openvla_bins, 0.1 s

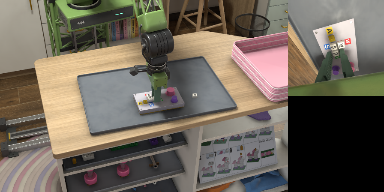R 44 12 1530, 0 78 63, -25 -61 75, 23. Base. Camera 1004, 0 -78 -63

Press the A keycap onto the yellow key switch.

129 125 126 128 128 128 75 128 128 128
